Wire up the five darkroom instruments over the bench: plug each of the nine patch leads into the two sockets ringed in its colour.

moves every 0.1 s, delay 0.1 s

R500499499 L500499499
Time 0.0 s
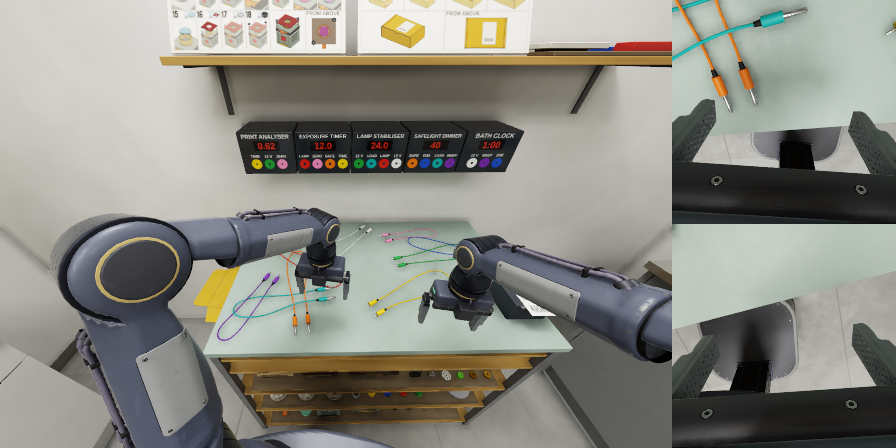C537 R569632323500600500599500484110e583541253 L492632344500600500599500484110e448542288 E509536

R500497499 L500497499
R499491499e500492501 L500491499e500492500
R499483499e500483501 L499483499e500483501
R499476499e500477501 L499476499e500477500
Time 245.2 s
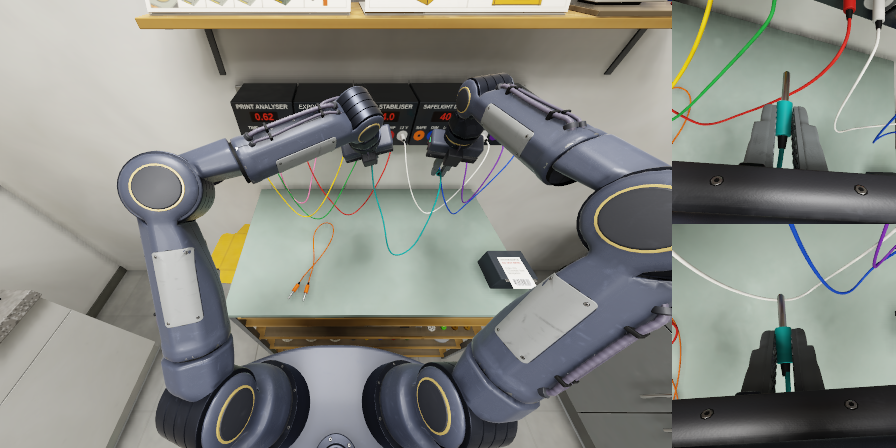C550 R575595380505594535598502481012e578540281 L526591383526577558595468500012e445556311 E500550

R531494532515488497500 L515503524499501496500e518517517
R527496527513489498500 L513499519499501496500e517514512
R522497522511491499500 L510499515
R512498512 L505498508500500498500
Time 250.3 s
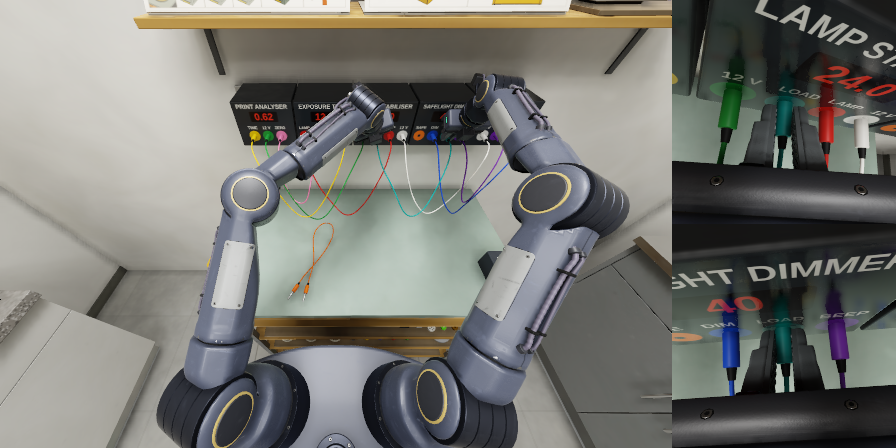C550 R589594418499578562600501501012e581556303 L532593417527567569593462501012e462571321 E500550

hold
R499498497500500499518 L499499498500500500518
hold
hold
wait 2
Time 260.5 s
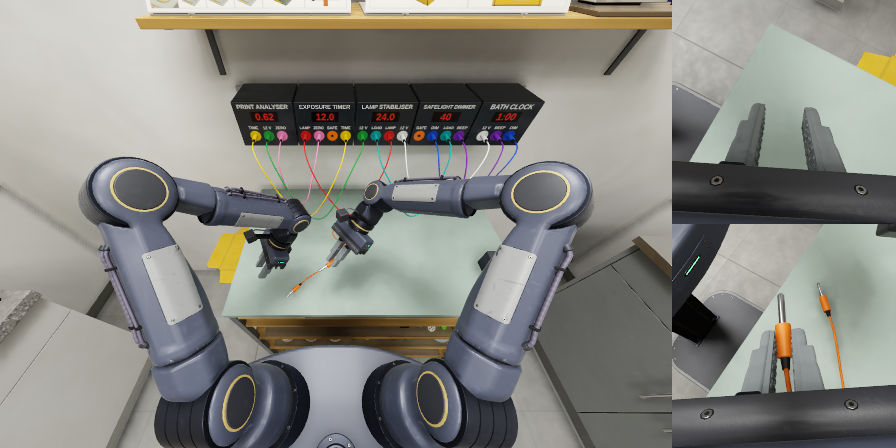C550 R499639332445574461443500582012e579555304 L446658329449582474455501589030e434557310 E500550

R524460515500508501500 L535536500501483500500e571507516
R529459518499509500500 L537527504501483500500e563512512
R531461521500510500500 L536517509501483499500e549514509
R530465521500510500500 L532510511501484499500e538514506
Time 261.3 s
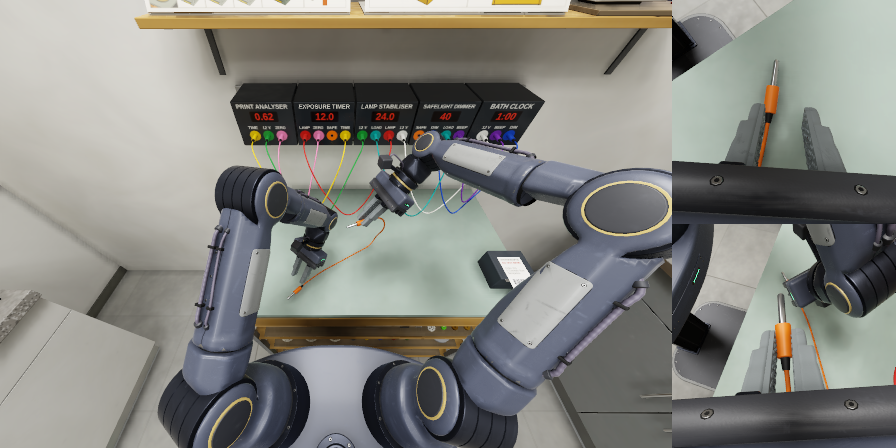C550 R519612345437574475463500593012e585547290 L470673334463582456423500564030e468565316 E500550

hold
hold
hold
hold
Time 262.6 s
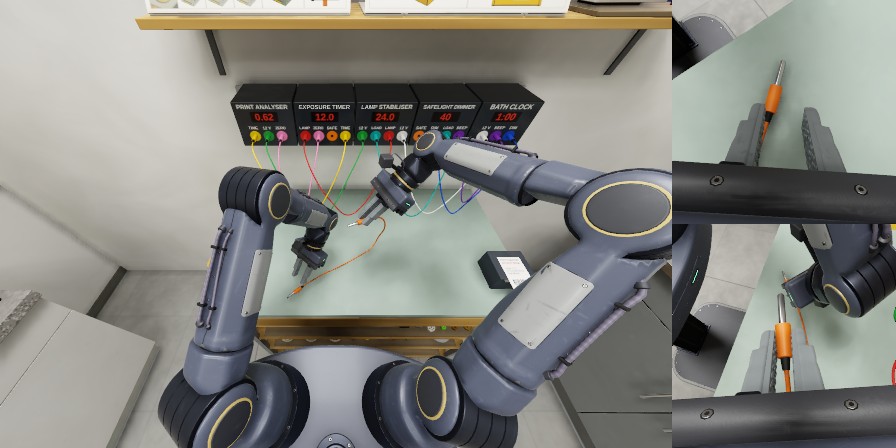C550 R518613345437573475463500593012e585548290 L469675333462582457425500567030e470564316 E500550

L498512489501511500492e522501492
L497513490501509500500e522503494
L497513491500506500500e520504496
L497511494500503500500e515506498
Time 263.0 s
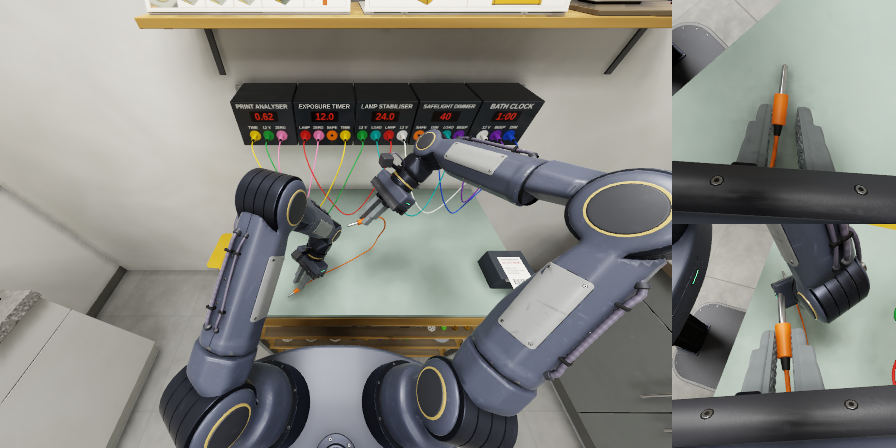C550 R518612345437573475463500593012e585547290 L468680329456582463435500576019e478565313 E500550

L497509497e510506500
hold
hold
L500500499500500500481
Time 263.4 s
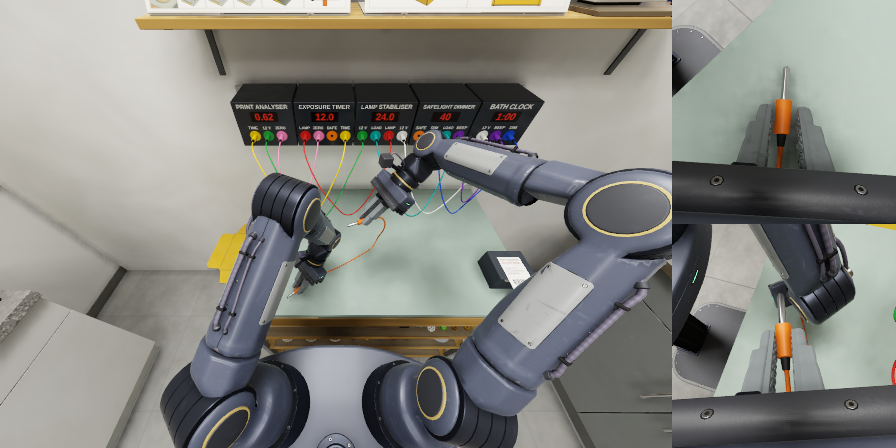C550 R518613345437573475463500593012e585548290 L468683328456582464437500577019e481566313 E500550

hold
hold
L499499499
hold
R499498500500501500500 L500490500e503495494
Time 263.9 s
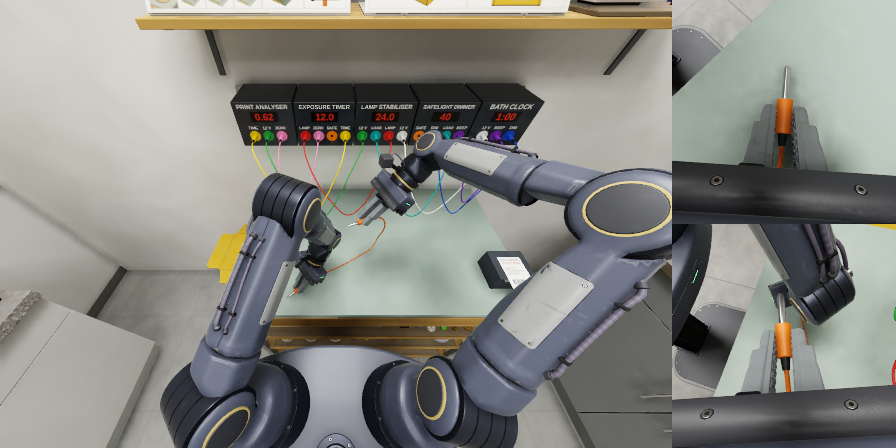C550 R518613345437573475463500593012e585548290 L468683328456582464437500577012e481566313 E500550

R499498502500503500500 L502477503e508488485
R500496505500508499500 L504467508501502500500e512485480
R503494509501515499500 L506465515500504500500e508486483
R509493510501519498500 L504465518500508500500e501487487
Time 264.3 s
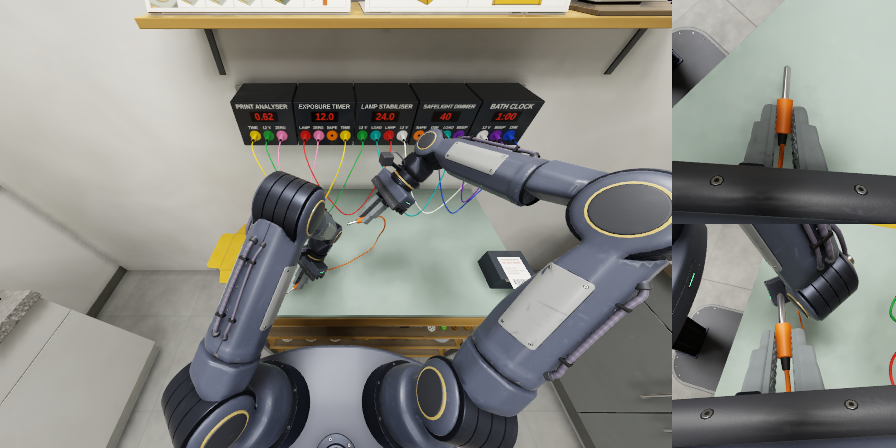C550 R518611347436574480471500596012e585546288 L469673330455582465438500578012e484560306 E500550

R517494509501520498500 L498465519501512501500
R522494506500520498500 L494466517502515501500
R525495504500520498500 L491466515502517501500
R527495503500520498500 L490466515502519501500
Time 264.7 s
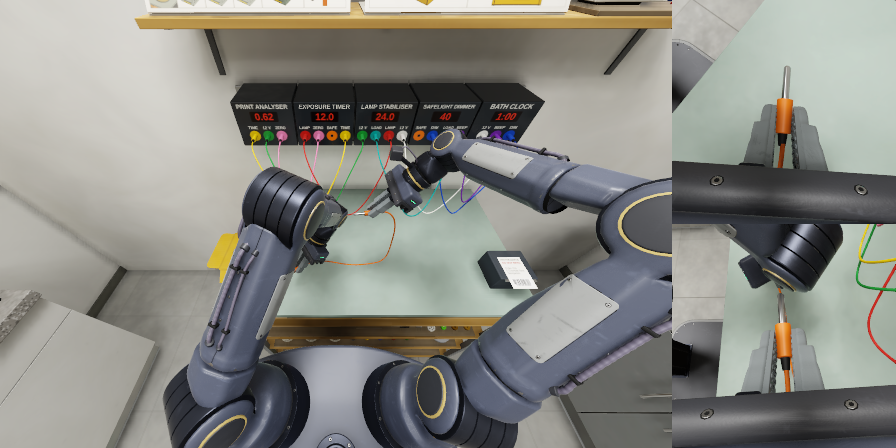C550 R526609351435576500500500600012e585542277 L468659338449582475453498588012e482553299 E500550

R527494503500519499500 L489466515502519501500
R528495504500519499500 L489466515502520500500
R528495503500519498500 L489466515502520500500
R528495503499519498500 L489467515502519501500
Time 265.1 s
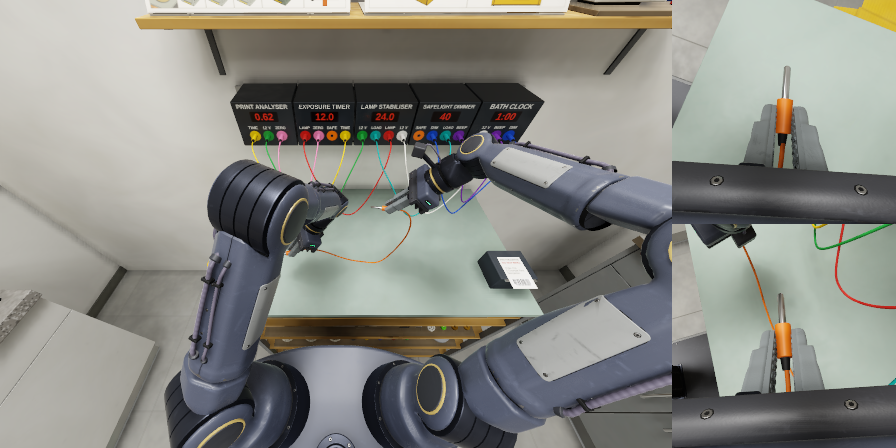C550 R538607353438577518527500596012e585539267 L464645345444583492480495598012e476545291 E500550

R527494503499519498500 L490467515502519501500
R527494505499518498500 L492468515502520500500
R525494505500518498500 L493468515502520500500
R523495506500517499500 L496469515502520500500
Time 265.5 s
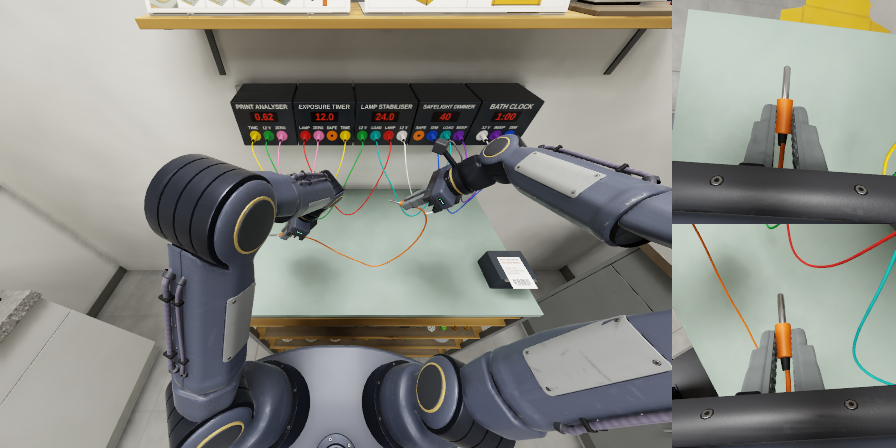C550 R550605355447578532552500585012e583537260 L461631352444582511508493599012e468539284 E500550

R521494507500517499500 L498470515502520500500
R520493509499516499500 L501471516502520499500
R518493510499515499500 L503472516502519499500
R516493512499515499500 L506473517502520499500
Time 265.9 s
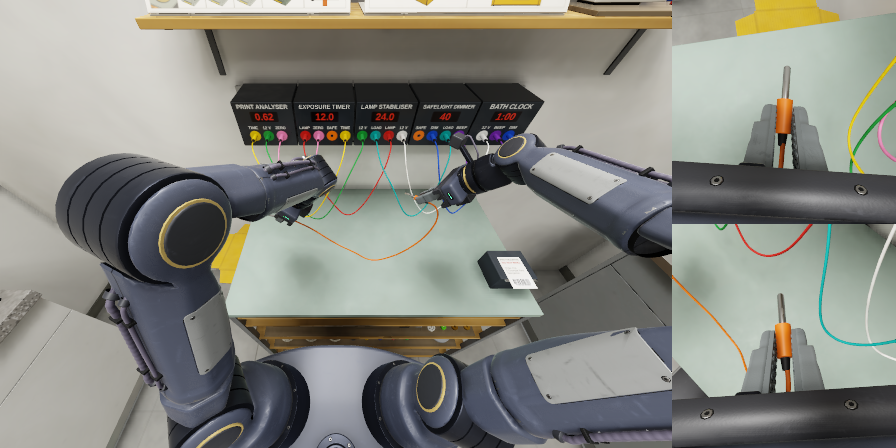C550 R559603359457579543571500571012e583536258 L461619359450582528536490593012e459535278 E500550

R513492513499514499500 L508474517501520499500
R511492515500513499500 L511475517501520499500
R508492516500512499500 L516477518502519499500
R506491518500511499500 L519479518502519498500
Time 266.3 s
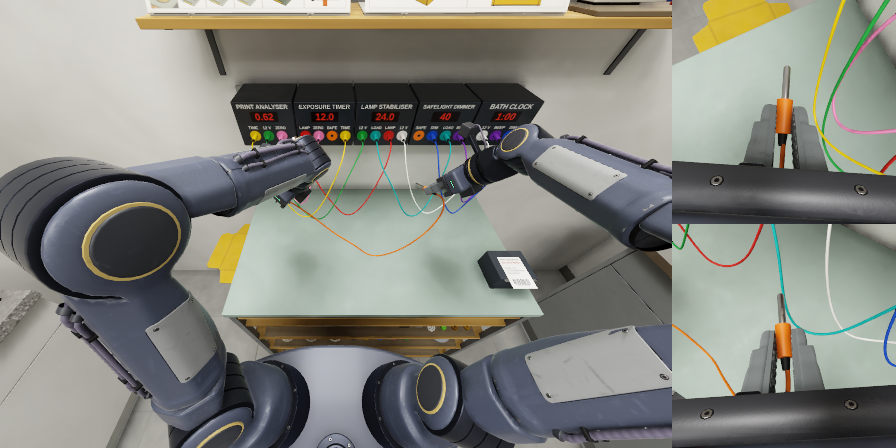C550 R564600365467580550583500555012e583537260 L465609366462582542561488578012e454534275 E500550

R503491519499511500500 L522480518501520498500
R501491521499510500500 L524481519501520498500
R501491521500510499500 L525482519501519498500
R501491521500511499500 L525483519501519498500
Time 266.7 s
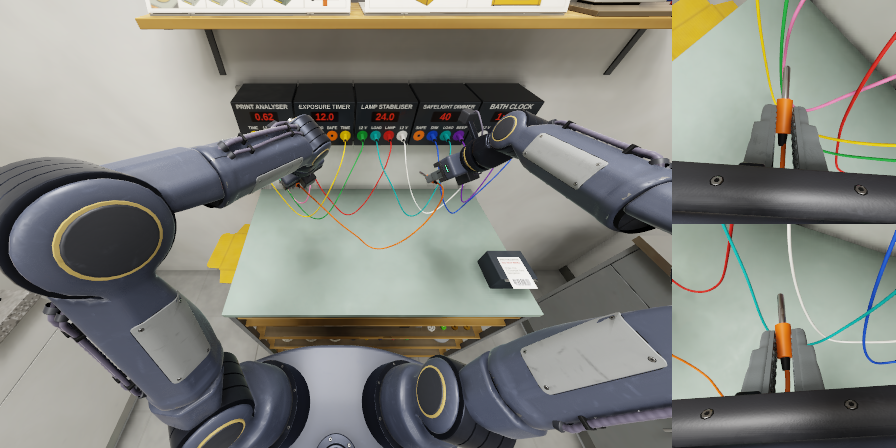C550 R566597374475581553591500542012e583538266 L474601375477582552580485558012e451534277 E500550

R500491522500511500500 L526483519501520498500
R500492522499512500500 L526485520501520498500
R501494522499513500500 L526488521501520498500
R501495522499513499500 L525492521501520498500
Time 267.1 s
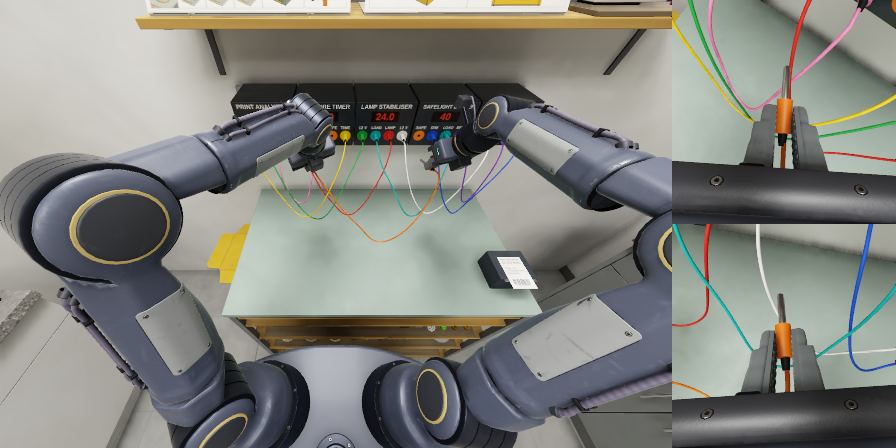C550 R566594384485582555597500526012e581539274 L486594383495582557593483533012e451536283 E500550

R501497523499514499500 L525494522501520498500
R500498521499515500500 L523496521501519498500
R501498517500513500500 L518498517500515498500
R501497511500509500500 L512499511500510499500
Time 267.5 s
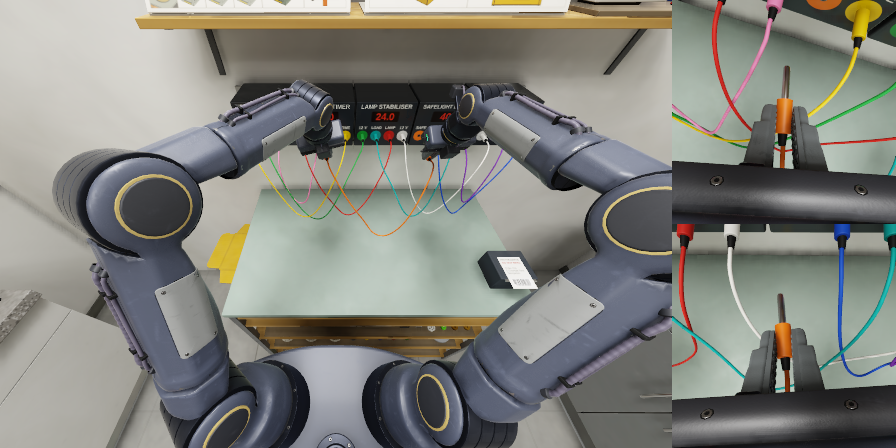C550 R567593393496583556600500506012e578541283 L495592392513582557598480507012e451541291 E500550

R500498504 L505499504501505499500
hold
hold
hold
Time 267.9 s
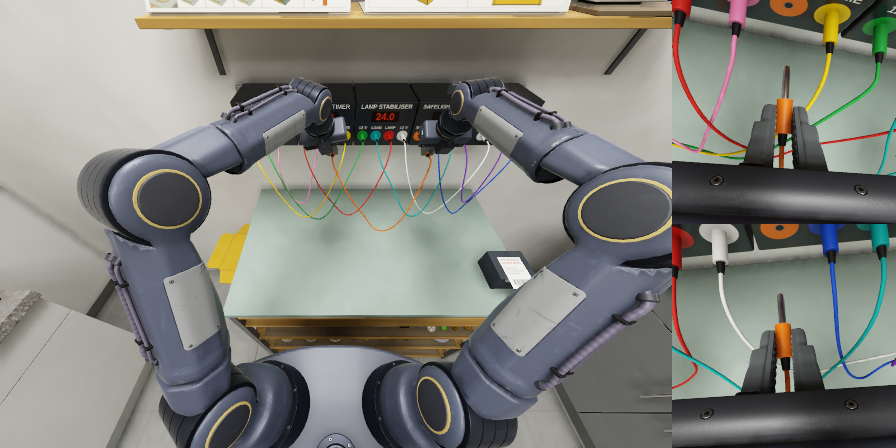C550 R567593395499583556600500501012e577541284 L498592395517581556598479500012e451541292 E500550

hold
hold
hold
hold
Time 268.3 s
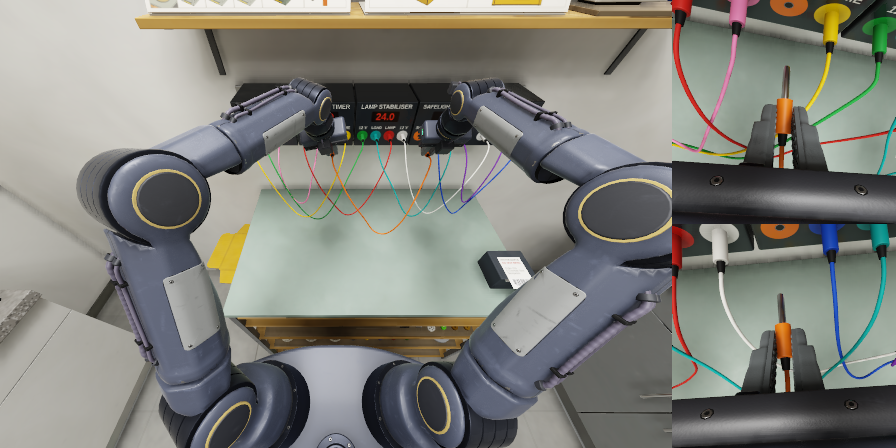C550 R567593395499583556600500501012e577541284 L498592395517581556598479500012e451541292 E500550

hold
R500500508505500500500 L499500508
R501500518509501500500 L499501518
R502501525511501500500 L499502525
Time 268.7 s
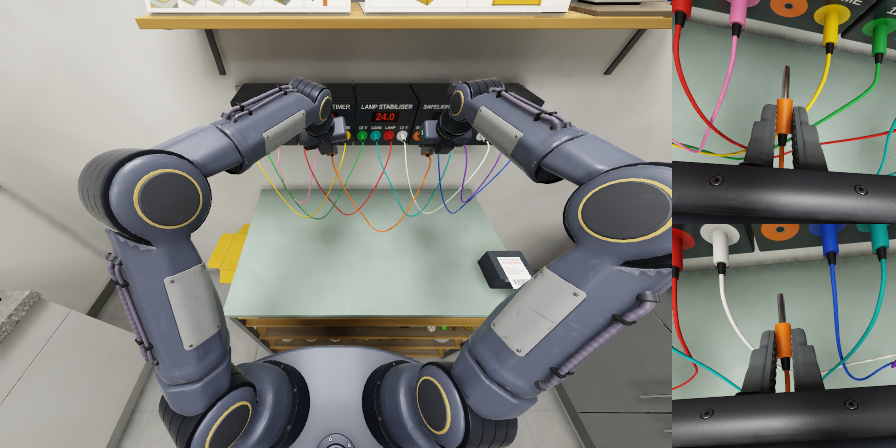C550 R567593398499581559600500501012e577542286 L498592397517581556598479501012e452543296 E500550

R502499527511501500500 L498502527501500500500
R500499521507500500500 L498501521
R499498514 L499499514
R499499508 L499498508
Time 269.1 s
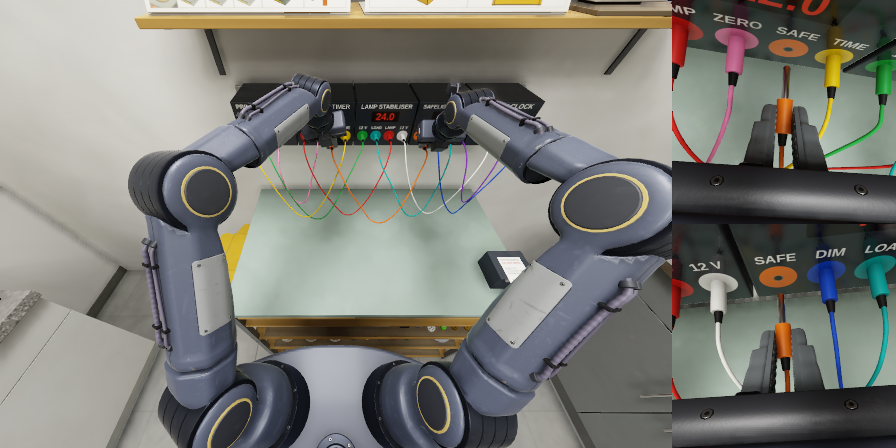C550 R568593407500573568600500500012e576544290 L497594407517581556598479500012e455548303 E500550

R499498507 L499499507
R499499508 L500499508
R499499510 L500499510
R499499511 L500500511
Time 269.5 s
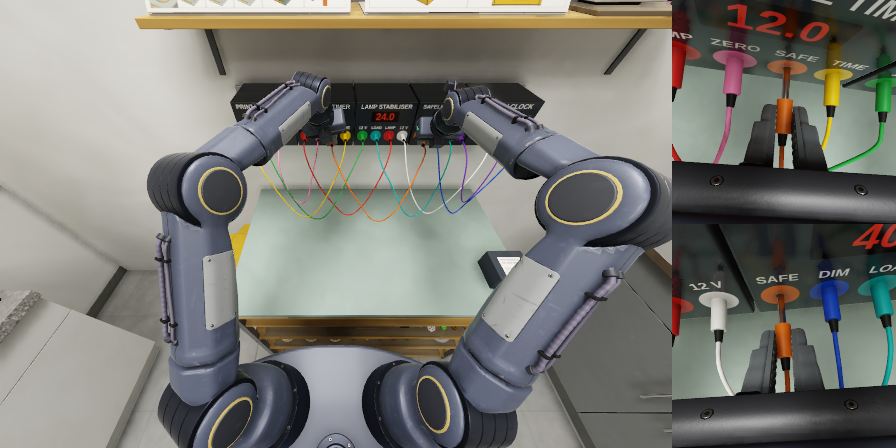C550 R568593411500573568600500500012e576546294 L497593411517581556598479500012e456551306 E500550

R499500511 L499499511
R500499512 L499499513
R500499514 L500499515
R500499515 L500499516
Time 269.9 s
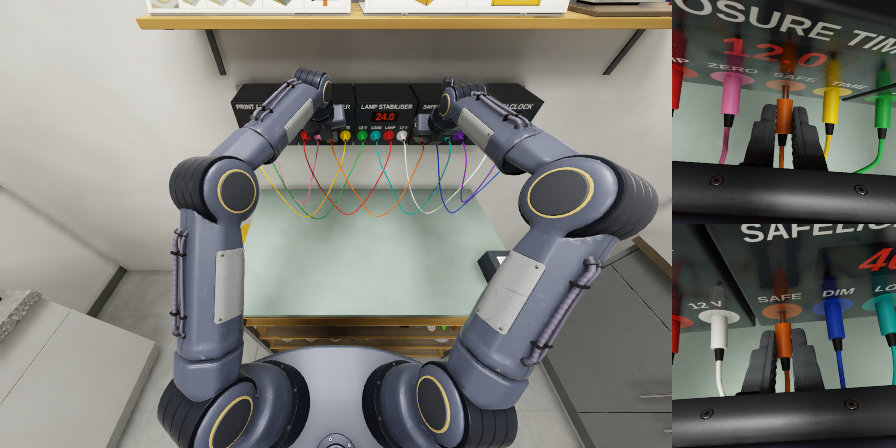C550 R568593416500574567600500500012e575548299 L497593415517582555598479501012e459556312 E500550

R500499518 L500500519
R500500516 L500500519
R500500512
hold
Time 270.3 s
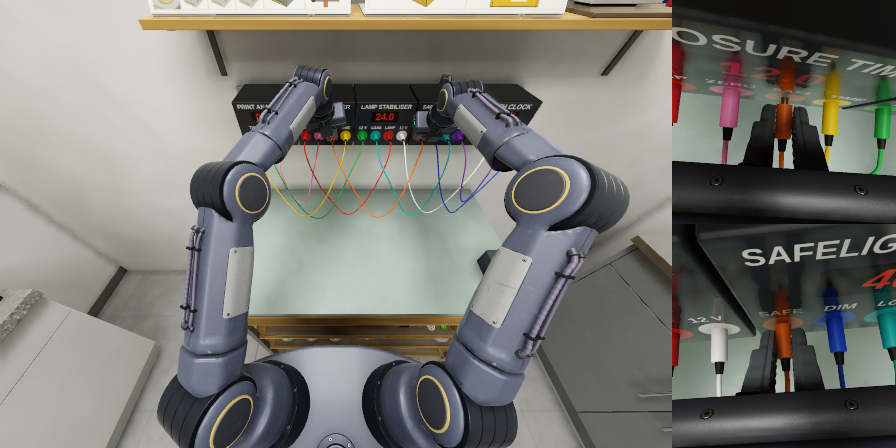C550 R568593419500575567600500500012e574550303 L497593419517582555598479501012e461560316 E500550

L500500508
hold
L500500509
L500500511
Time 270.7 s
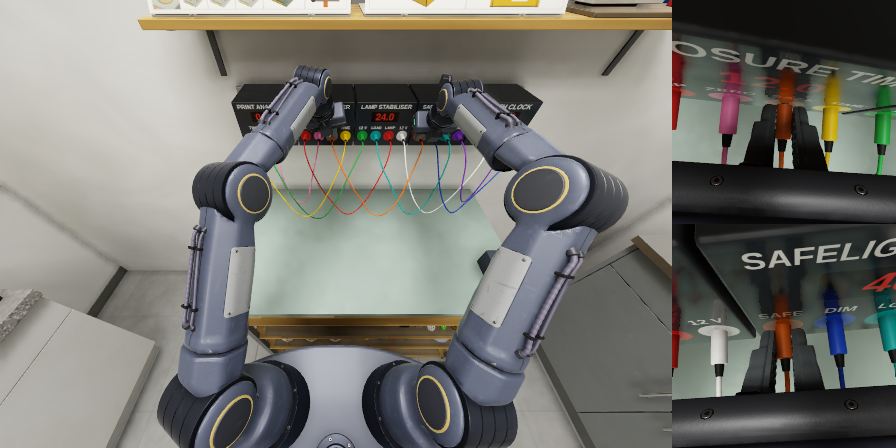C550 R568593419500575567600500500012e574550303 L497593419517582555598480501012e461560316 E500550

L500500512
hold
hold
hold
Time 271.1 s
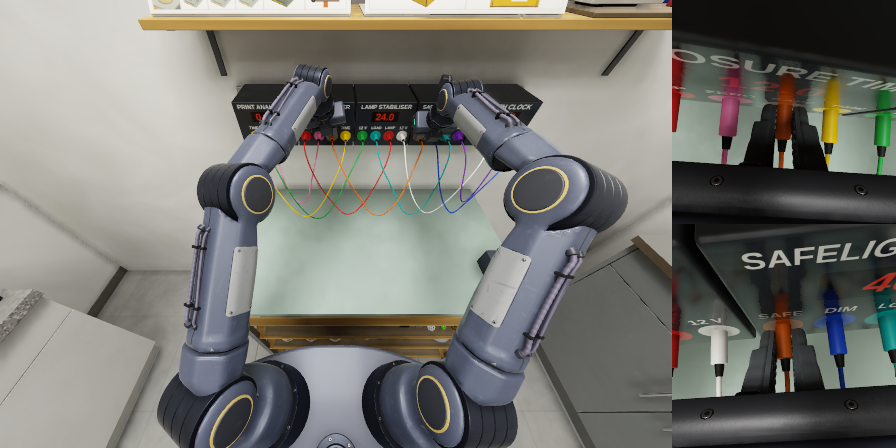C550 R568593419500575567600500500012e574551303 L497593420517582554598480501012e462561317 E500550

R500500503 L500500504
R500500498 L500499499
R500499497 L500499497
hold
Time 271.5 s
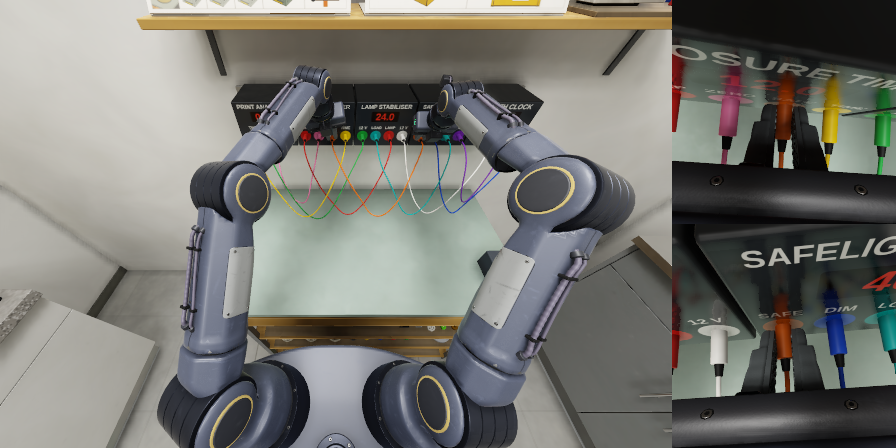C550 R568593418500574568600500500012e574549299 L497593418517581556598479500012e460558313 E500550

hold
hold
hold
hold
hold
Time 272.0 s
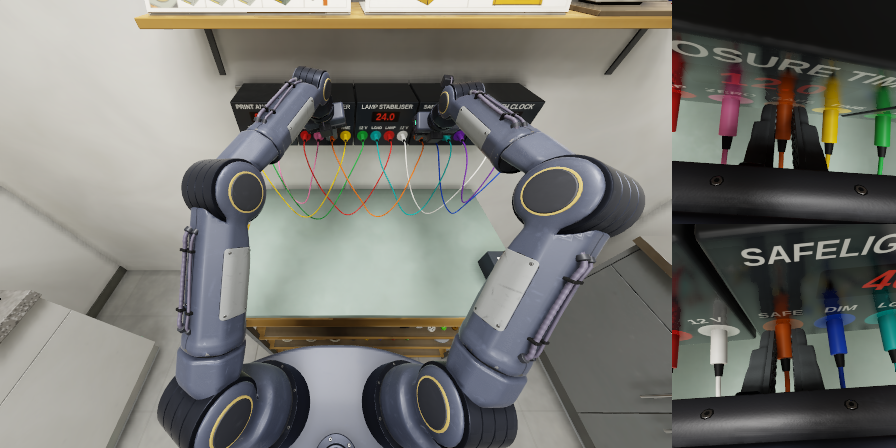C550 R568593417500573568600500500012e574549298 L497593417517581556598479500012e459557311 E500550

R500499497501500500518 L500499497500500500518
hold
hold
hold
hold
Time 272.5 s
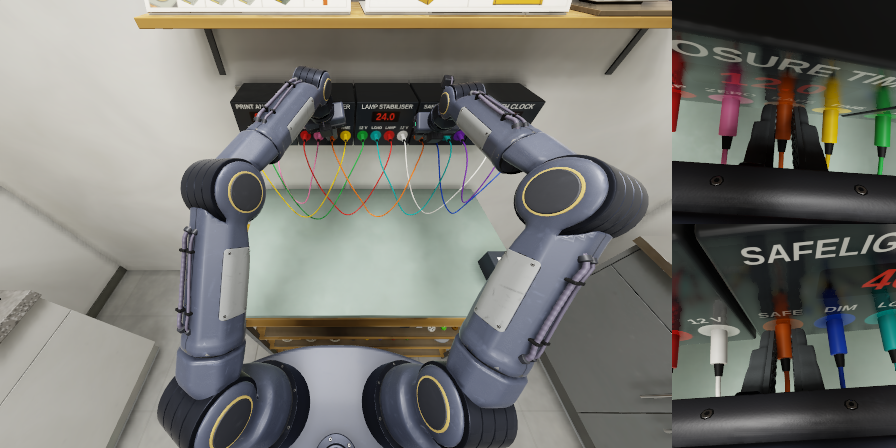C550 R568593417499573569600501500012e575548298 L497593417517581556598479501015e459557311 E500550

hold
hold
hold
R499497493 L498498492
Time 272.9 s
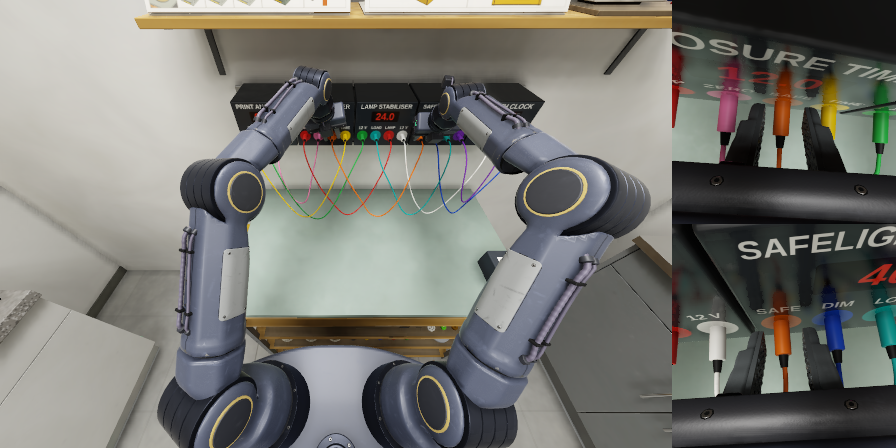C550 R568593417500573569600501500030e575548298 L497593417517581556598479500030e459557311 E500550

R499493479 L498493479
R499488463 L498487463
R500486452 L498486452500500501500
R502489448 L495490448500500503500
